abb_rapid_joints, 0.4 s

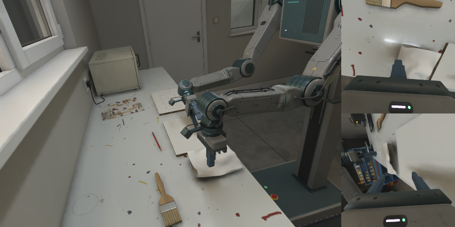R joints 38 -13 49 50 -82 3, 693 90 78, 0 87 -50, 0 -50 -87, 76. L joints 47 11 52 8 -97 -1, 746 368 83, 5 0 -100, 11 -99 0, 0. Torso joints 915. Camera 949 892 565, -15 -88 -45, -97 22 -11
T_ROB_R: MoveAbsJ [38.4,-13.1,49.4,49.7,-81.8,2.9], vmax, fine, tool0;
T_ROB_R: g_MoveTo 76.1;
T_ROB_L: MoveAbsJ [46.8,11.3,52.2,8.1,-96.7,-0.8], vmax, fine, tool0;
T_ROB_L: g_MoveTo 0.0;
Set_torso [914.9];

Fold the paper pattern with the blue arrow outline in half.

T_ROB_R: MoveAbsJ [38.4,-13.1,49.5,49.7,-81.8,2.9], vmax, fine, tool0;
T_ROB_L: MoveAbsJ [42.7,10.9,55.7,8.3,-98.7,-0.7], vmax, fine, tool0;
